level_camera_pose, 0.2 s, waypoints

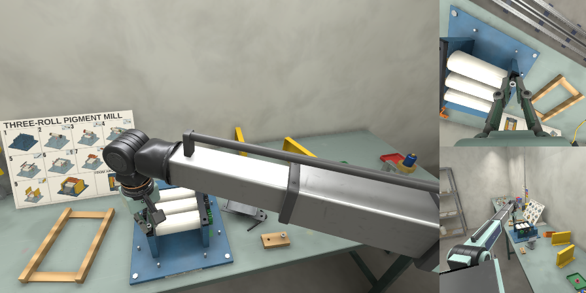R -174 500 360, 0 100 0, -75 0 -66, 12. Base. Camera 648, 1 58 81, 100 -1 0
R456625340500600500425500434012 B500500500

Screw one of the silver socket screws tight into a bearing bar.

R456626340500600500425500434000
